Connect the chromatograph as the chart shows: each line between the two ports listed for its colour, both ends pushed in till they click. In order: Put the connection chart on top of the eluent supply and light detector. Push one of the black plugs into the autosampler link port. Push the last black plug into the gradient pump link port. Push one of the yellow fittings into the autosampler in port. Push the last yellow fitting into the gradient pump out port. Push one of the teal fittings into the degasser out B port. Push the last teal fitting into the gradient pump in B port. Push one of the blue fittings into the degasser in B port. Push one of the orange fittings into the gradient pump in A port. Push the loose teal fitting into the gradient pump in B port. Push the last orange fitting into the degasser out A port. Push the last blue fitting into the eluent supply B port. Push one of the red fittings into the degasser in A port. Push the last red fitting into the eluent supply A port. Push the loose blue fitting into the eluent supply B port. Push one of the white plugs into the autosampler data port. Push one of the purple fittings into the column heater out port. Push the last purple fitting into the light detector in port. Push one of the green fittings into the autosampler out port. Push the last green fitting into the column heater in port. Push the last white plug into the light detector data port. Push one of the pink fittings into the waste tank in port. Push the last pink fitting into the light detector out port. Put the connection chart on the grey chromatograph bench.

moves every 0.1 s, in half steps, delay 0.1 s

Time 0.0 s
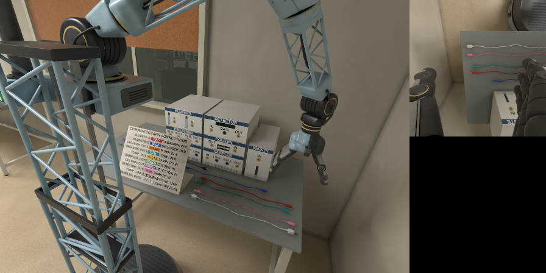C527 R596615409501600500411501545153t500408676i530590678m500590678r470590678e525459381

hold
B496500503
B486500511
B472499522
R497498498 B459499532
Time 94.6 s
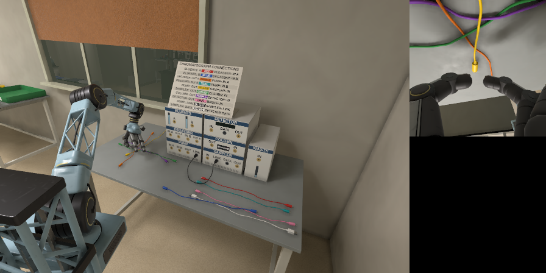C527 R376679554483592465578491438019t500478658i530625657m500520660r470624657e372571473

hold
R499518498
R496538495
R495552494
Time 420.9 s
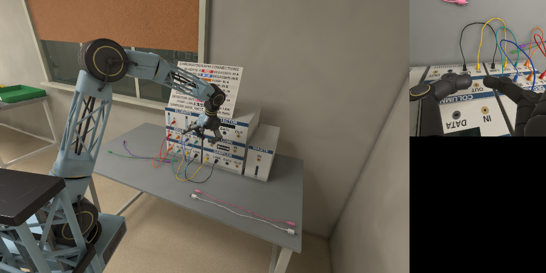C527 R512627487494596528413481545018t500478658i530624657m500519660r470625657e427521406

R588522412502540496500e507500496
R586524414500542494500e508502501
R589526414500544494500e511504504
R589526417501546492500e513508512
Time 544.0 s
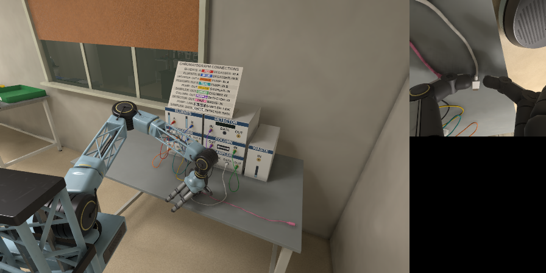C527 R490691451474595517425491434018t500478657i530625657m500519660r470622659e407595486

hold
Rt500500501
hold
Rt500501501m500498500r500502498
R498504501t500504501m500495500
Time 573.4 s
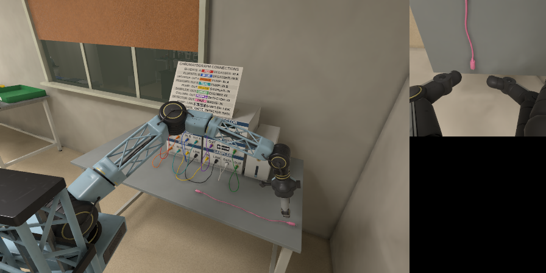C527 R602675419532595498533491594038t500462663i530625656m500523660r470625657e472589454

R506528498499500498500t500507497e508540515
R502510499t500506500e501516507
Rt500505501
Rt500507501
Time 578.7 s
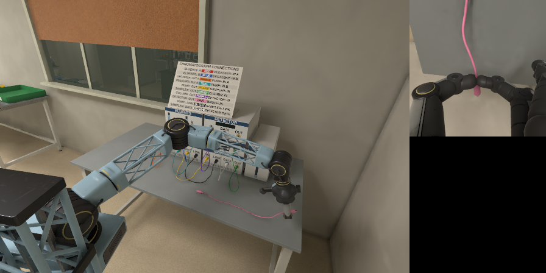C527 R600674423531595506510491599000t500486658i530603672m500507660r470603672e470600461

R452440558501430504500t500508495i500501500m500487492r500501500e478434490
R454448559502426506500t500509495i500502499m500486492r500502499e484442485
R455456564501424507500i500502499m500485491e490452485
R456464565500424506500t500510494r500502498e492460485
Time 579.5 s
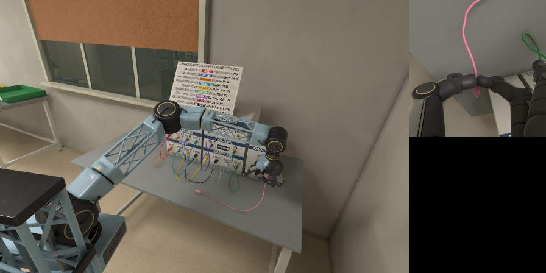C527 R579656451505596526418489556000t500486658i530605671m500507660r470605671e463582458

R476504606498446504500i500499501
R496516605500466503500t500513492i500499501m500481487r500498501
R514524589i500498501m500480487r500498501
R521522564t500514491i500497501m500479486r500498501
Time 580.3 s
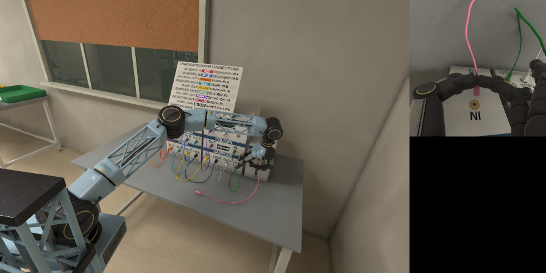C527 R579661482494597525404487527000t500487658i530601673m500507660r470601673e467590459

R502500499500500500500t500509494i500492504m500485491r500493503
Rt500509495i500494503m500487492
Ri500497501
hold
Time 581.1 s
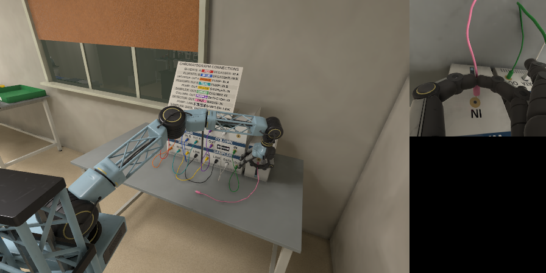C527 R580660484495597525404488526000t500487659i530594677m500507661r470594676e469590458

R507502517
R505502514
R502502511
R499498508
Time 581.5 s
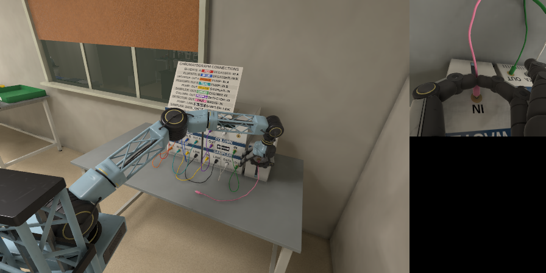C527 R581661487495597525404488526000t500487659i530594677m500507661r470594676e470592458

R497492505
R494488505t500511493i500501500m500484490r500501500
R492490507t500512492m500482488
R494490508t500514491m500479486
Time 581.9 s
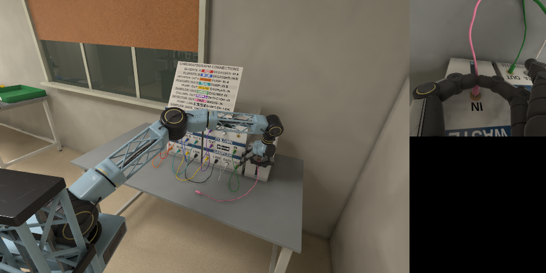C527 R580659488495597525404488527000t500486659i530595676m500507661r470595676e469591458

R495490507t500515490m500477484e494502505
Rt500517489m500475482
R497496505t500518487m500474480
hold
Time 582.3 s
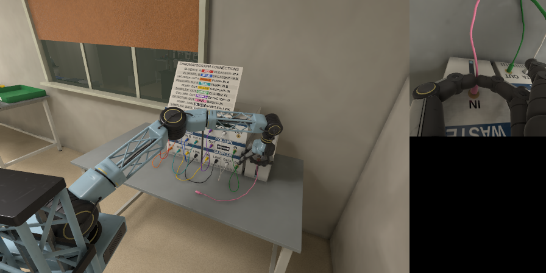C527 R580659488495597525404488527000t500486659i530595676m500507661r470595676e469591459

hold
R498494504
R497492503
R498492507
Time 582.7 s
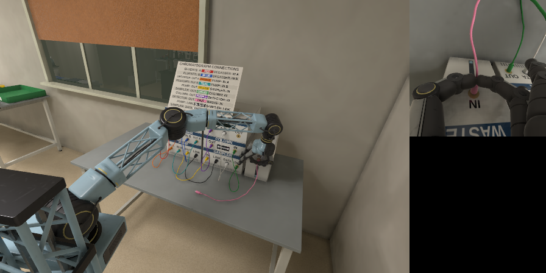C527 R580659488495597525405488527000t500486659i530595676m500507661r470595676e469591459

R501494510
R503496513
R502496514
R502494514
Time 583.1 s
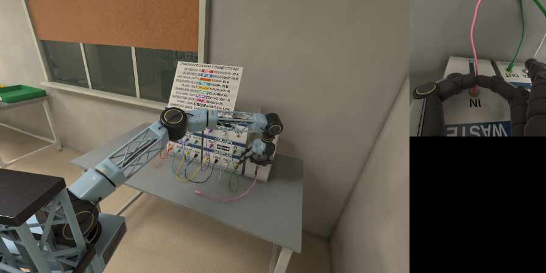C527 R580658489495597525405488527000t500486659i530595676m500507661r470595676e470592458

R501494513
R501494513
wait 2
R501496507t500516489i500503499m500477483r500502499
R500498503t500507494i500514492m500490491r500514492
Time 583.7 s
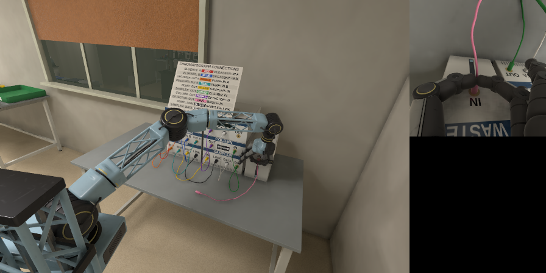C527 R581658489494597525405488527000t500486659i530596676m500507661r470595676e470592458

Rt500496498i500522487m500506498r500517491
R500498503t500492499i500519488m500512499r500521487
Rt500491499i500515489m500514500r500517487
R500496500t500492500m500509501r500512490
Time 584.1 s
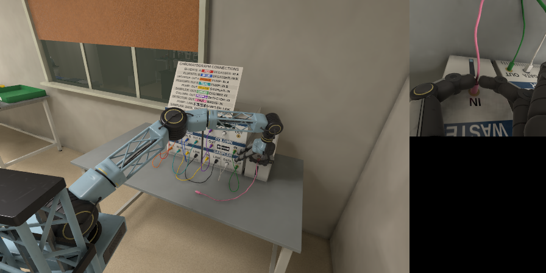C527 R581658489495597525404488527012t500482657i530618663m500517659r470618663e470591458

R499492496t500493501m500503501
R495486491t500497501i500504496
R490476482t500500501
R486468472t500502500
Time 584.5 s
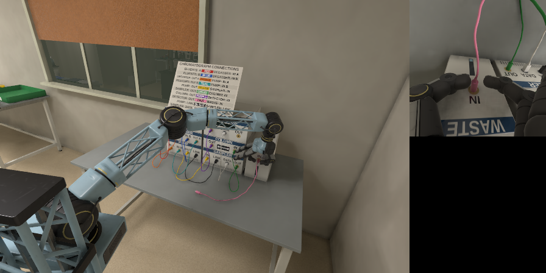C527 R580655487495597525404488526020t500476658i530622660m500520660r470624657e468589458

R482466458i500504496e479472503
R478468442500504500500i500503497e473470505
R471466424500518500500e460460506
R463460410500536500500e446450508
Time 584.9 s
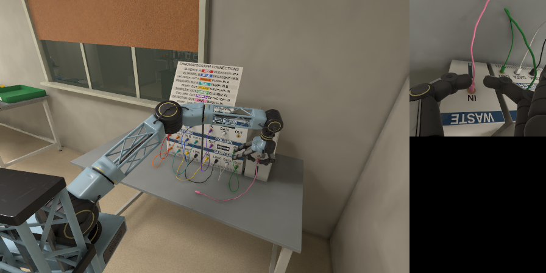C527 R575649476497596526406488531019t500478658i530620661m500520660r470624657e462581459

R456462413498564501500i500503497e425454521
R450472427497588500500e411466535
R443482444497598500500i500503497e401486547
R441488454497598500500i500503497e400506553
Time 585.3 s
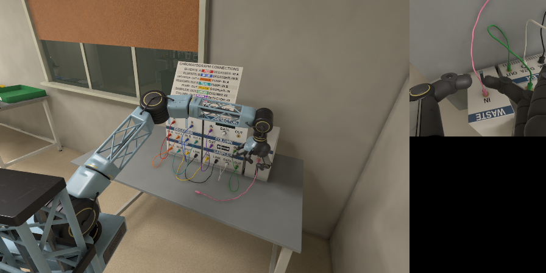C527 R565643460512596525438487577019t500478658i530619662m500520660r470624657e444573465

R444494467497594500500i500503497e406524553
R446498475497590500500i500507494e413538552
R449500481497586500500e423548552
R451502484497584500500i500508493e433556548
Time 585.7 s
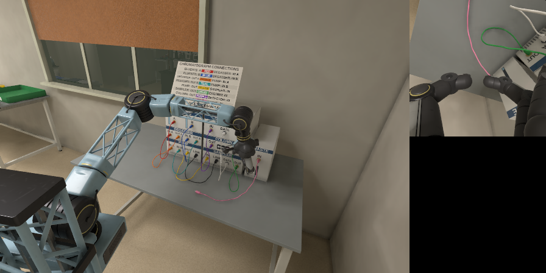C527 R554642453525596512499487599019t500478658i530622660m500520660r470624657e426580475

R453504488497582500500i500503497e442562543
R454506490497580500500e451566538
R455504491497580500500e461568534
R458506492497580500500e471570531
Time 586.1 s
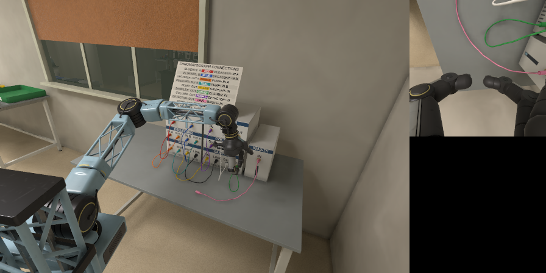C527 R544643450528596496556488582019t500478658i530625657m500520660r470624657e415593483

R458508492497578500500e481564524
R457510493497578503500e489562521
R455512494497580503500e496560517
R456514496497582503500e503556513
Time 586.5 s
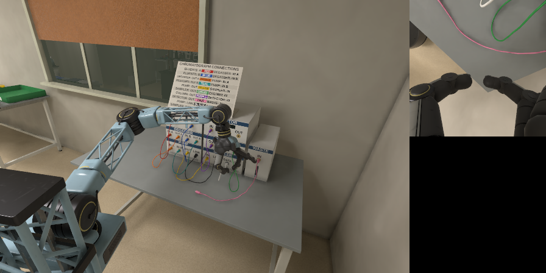C527 R535645448520596480592488538019t500478658i530625657m500520660r470624657e412606488

R455516497498584501500e511552509
R455518497500584503500e517548507
R455524500500586503500e522544504
R454528503498588504500e525538502
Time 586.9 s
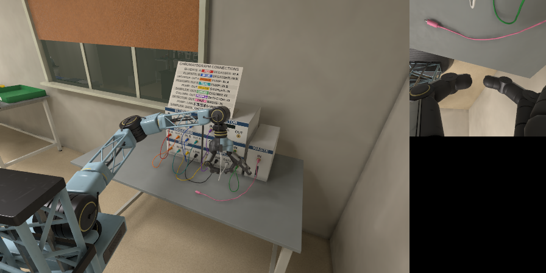C527 R524648447504596472597489476019t500478658i530625657m500520660r470624657e414617490

R454532505500590506500e527538500
R456536507501590504500e524538500
R458540510501588504500e526536499
R462544515501586504500e523534499
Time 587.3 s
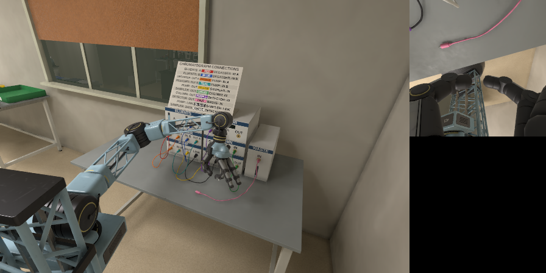C527 R514656449485596475562490422019t500478658i530625657m500520660r470624657e418625490

R466548519501584504500e510518499
R470552524503582503500e500496500
R470556526503580503500e490484501
R468558528503570503500e480472502
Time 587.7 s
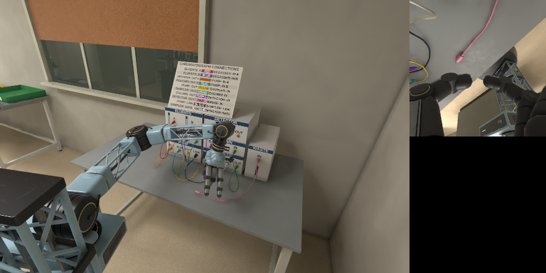C527 R507667454472595489506491401019t500478658i530625657m500520660r470624657e418627490

R470562529501558502500e467462502
R473552527503538500500e466452501
R480542520502518499500e472454498
R488526513500504500500e480468499
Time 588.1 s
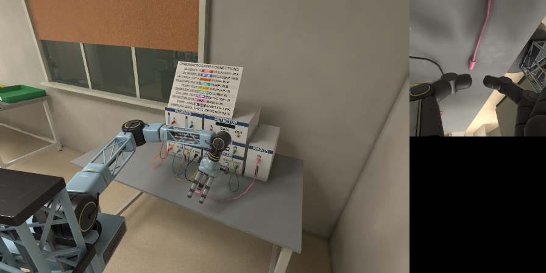C527 R502678460469595500476492403019t500478658i530625657m500520660r470624657e412618490

R494510505e489484499
hold
R500500500
hold
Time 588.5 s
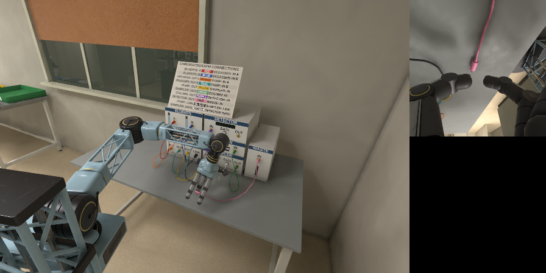C527 R501680460469595499477492403019t500478658i530625657m500520660r470624657e411616490

R502510499500508500500e502492499
R505524496499518498500e506476495
R508538493499528498500e512466492
R508548493500532500500e516466491
R506546495500524500500e513464491
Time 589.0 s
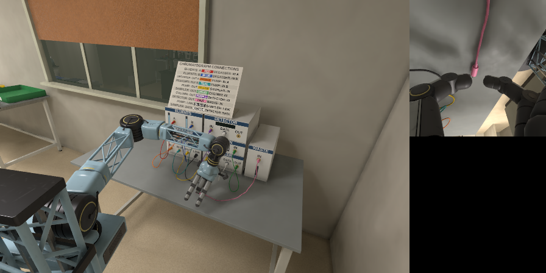C527 R502686460469595504462491408019t500478658i530625657m500520660r470624657e413610489

R503538497499512498500e511466491
R500522500e502470493
R500510500
hold
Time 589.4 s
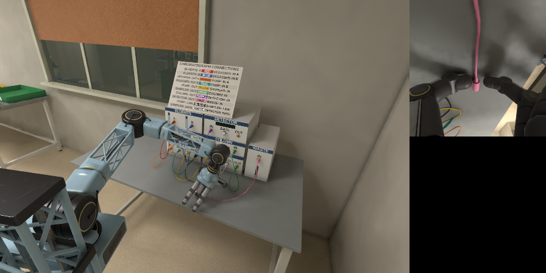C527 R502692459470595506455491411018t500479656i530625657m500520660r470624657e415604487

R499504498500500500500t500499502
Rt500498502
Rt500502502m500496500
R499506498t500504502m500495500
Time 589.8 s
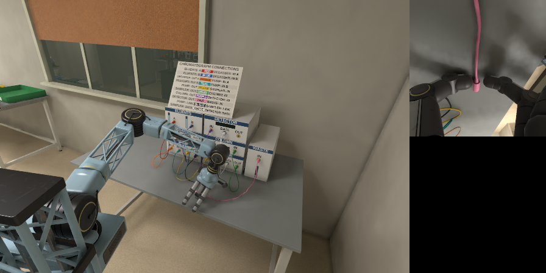C527 R502692459470595507455492411018t500479657i530625657m500520660r470624657e415604487

Rt500504501m500495500
Rt500503501m500495500
R499500498t500502501m500495500
R499492498m500495500
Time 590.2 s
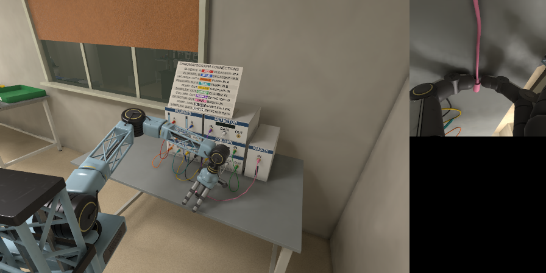C527 R503692459470595507455492411007t500483657i530625657m500513660r470624657e415604487

R499484498t500503501m500495500
R500478500t500499500m500499499
R500474500t500506497i500496504m500490494r500497503
R498472501t500511493i500493506m500482488r500493506e496492498
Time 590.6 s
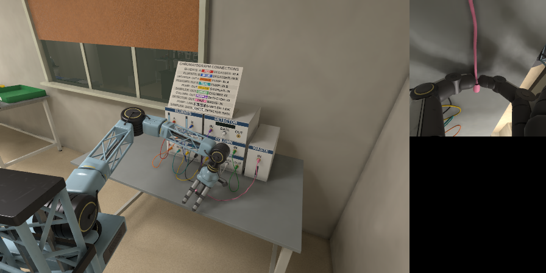C527 R503689459470595506455491411003t500484658i530625657m500510660r470624657e414601486

R498466501t500515492i500493506m500477485r500493506
R500462500t500515491i500492506r500492506
R502468499i500492506m500479486r500492506
Rt500515491i500492506r500492506
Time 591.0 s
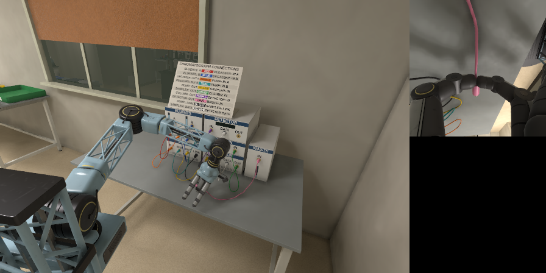C527 R502682459470595506455492411000t500486658i530616664m500507658r470616664e413598486

R500498500i500492505m500479487r500492505
Ri500492505m500479485r500492505
Rt500515491i500493504m500478485r500492505
Ri500493504m500477484r500492504
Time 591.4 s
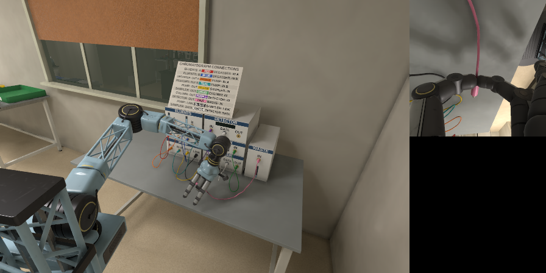C527 R502681459470595506455491411000t500487658i530606671m500507659r470606671e413597485

Rt500516490i500494503m500476483
Ri500495502m500475483r500496502
Ri500496502r500496502
Ri500496502r500496502
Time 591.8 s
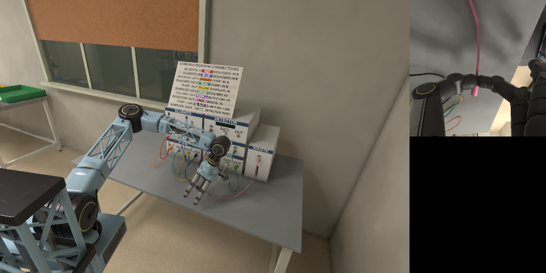C527 R502681459470595506455491411000t500487658i530599675m500507660r470599675e413597485

R500498500t500517489m500475482
R506482492i500497501e508474491
R515464481500498500500e517444477
R523448475500482500500r500499500e520442474
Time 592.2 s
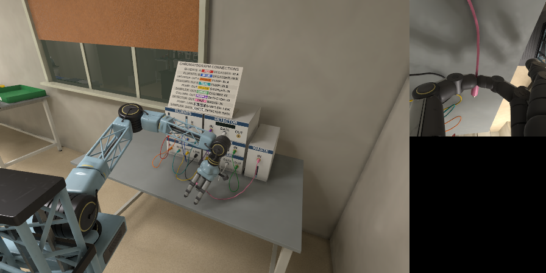C527 R503678458470595506455491411000t500487658i530595676m500507660r470595676e415592483

R524444473497460500500
R524446476494442500500
R521452479494432500500e499476490
R518458481494428500500e489480494
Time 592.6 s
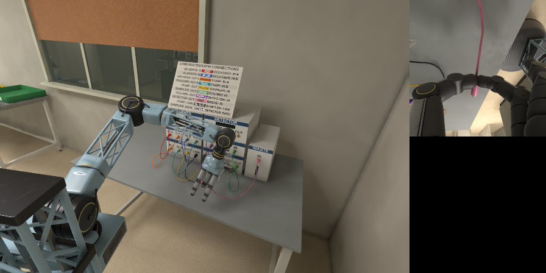C527 R508667452470595495485490402000t500487658i530594676m500507660r470594676e417584479

R517462483493426498500e479478494
R517464486495426497500e469474492
R516466488495426497500e464472492
R516468491496426495500e457470490
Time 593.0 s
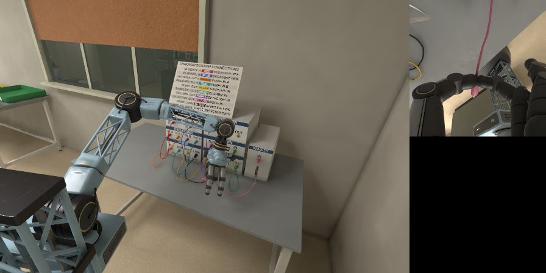C527 R512659448479595477538486408000t500487658i530594676m500507660r470594676e412578478

R516466494496426495500
R516468494495426494500
R516470497496426493500e449454478
R516470500499426493500e449450473
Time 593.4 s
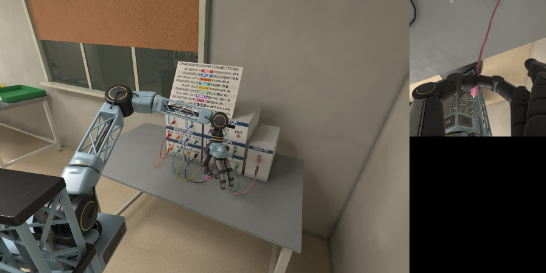C527 R517652447498595468579482442000t500487658i530594676m500507660r470594676e403569473

R516470500499426493500e451442463
R516472500499426493500e456434453
R515472502500426494500e464426444
R517474504502426493500e473420430
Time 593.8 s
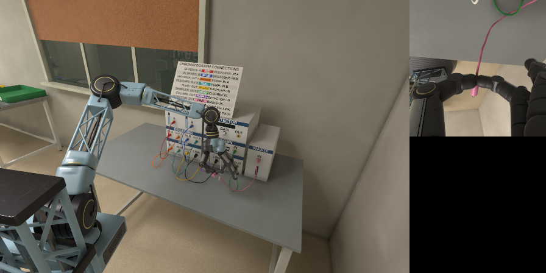C527 R521646447518594473597479491000t500487658i530594676m500507660r470594676e394555464

R515474505503428495500e483414419
R514474507503430495500e494414412
R515476508503434495500
R515480508505438496500
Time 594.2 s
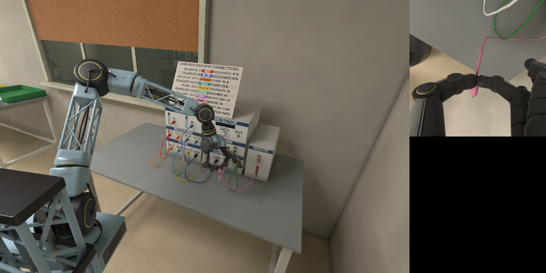C527 R525641449532594488588475541000t500487658i530594676m500507660r470594676e393537446

R515480508506438498500
R515480508504438499500
R514480509504438499500e545446394
R513480512504438499500e548456400
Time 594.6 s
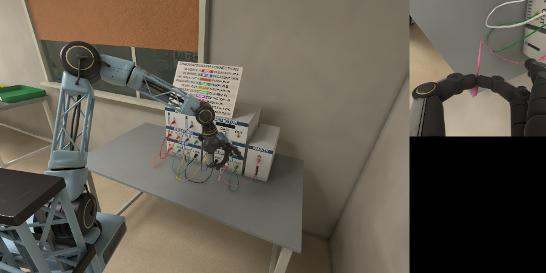C527 R528636451535594506560473575000t500487658i530594676m500507660r470594676e402523423

R513482512507440499500e550466414
R513482512506444500500
R515484514506448500500
R515486514506448500500
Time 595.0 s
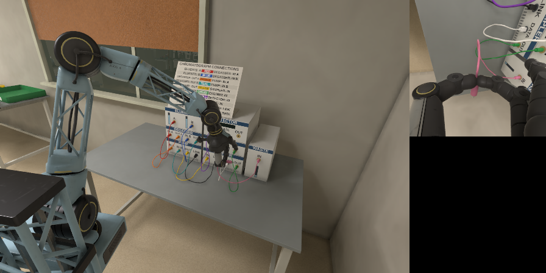C527 R530633454529593523523470593000t500487658i530594676m500507660r470594676e411518409

R515486514507448502500
R513486515505446503500
R516486521505442503500
R517488522505436503500e558522521
